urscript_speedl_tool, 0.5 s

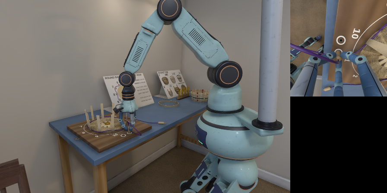R -81 345 772, 1 100 0, -44 1 90, 13, tips 0 -16 147, 13 7 147, -11 6 147. Base. Camera 1198, 0 23 97, 100 0 0

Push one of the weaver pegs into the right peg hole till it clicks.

speedl(in_tool([0.001, 0.000, 0.003, 0.00, 0.00, -0.51]), a=5)
rq_move(255)
set_thumb([0.000, 0.008, -0.004])
set_index([-0.009, -0.004, -0.006])
set_middle([0.010, -0.006, -0.005])
set_base([0.000, 0.000, 0.000])
